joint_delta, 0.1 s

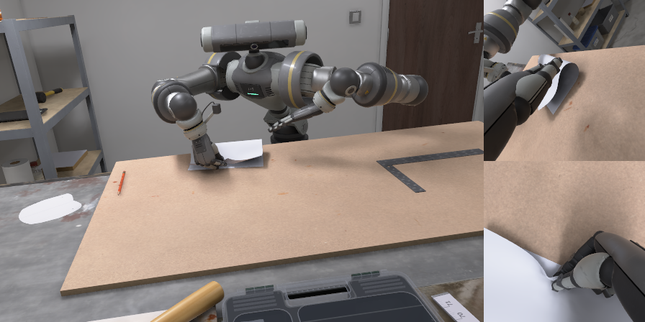R joints 124 -2 -85 60 -73 86 -137, 644 156 23, -74 1 -67, 60 44 -67, 0, tips 12 34 106, 16 42 105, 5 38 53, -8 36 47, -18 35 43. L joints -34 77 83 125 126 -73 -53, 494 324 73, 10 -10 -99, -28 95 -12, 24, tips 46 -88 62, 23 -121 81, 4 -129 86, -15 -122 82, -34 -105 70. Torso joints 114. Camera 1432 867 444, -72 -59 -37, -61 79 -7

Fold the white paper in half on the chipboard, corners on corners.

R499500499500499500499500t502519494i501486494m500500500r500500501l500500500 L500506498500500507503501t500500500i500500501m500500500r500500500l500500500
